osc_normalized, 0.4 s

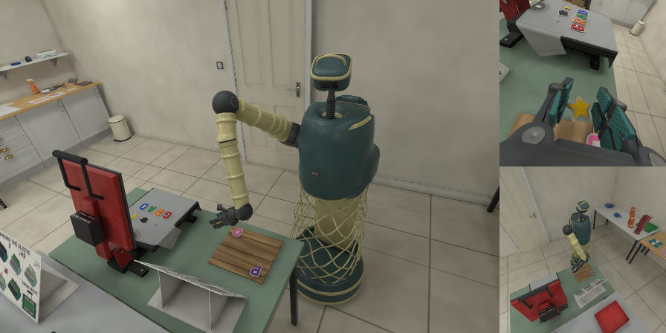R 645 -316 165, 8 -78 -61, -99 -10 0, 44. Base. Camera 1268 528 1149, -61 -57 -55, -62 78 -11

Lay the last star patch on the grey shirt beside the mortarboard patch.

[0.325, -0.463, 0.119, 0.002, -0.001, 0.083, 0.30, 0.000, 0.000, 0.000]
